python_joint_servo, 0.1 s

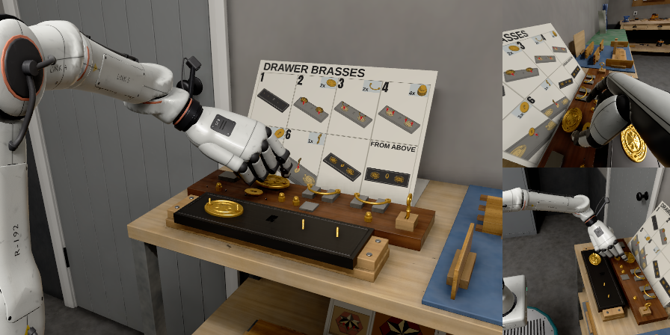R joints -18 7 104 -75 72 126, 686 17 89, 60 0 -80, 0 -100 0, 57, tips 21 13 176, 21 120 178, 9 62 105, -14 57 94, -30 55 85. Torso joints 308. Base. Camera -158 -458 471, 80 47 -37, 50 -87 -3
arm.servo_j([-0.320, 0.119, 1.815, -1.318, 1.263, 2.192])
arm.gripper.move(0.057)
arm.move_thumb(0.021, 0.013, 0.176)
arm.move_index(0.021, 0.120, 0.178)
arm.move_middle(0.009, 0.062, 0.105)
arm.move_ring(-0.014, 0.057, 0.094)
arm.move_little(-0.030, 0.055, 0.085)
torso.move(0.308)
base.move(0.000, 0.000, 0.000)

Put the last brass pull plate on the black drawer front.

arm.servo_j([-0.305, 0.189, 1.767, -1.319, 1.235, 2.214])
arm.move_thumb(0.022, 0.013, 0.176)
arm.move_middle(0.009, 0.061, 0.105)
arm.move_ring(-0.014, 0.057, 0.093)
arm.move_little(-0.030, 0.055, 0.084)
base.move(0.000, 0.000, 0.001)
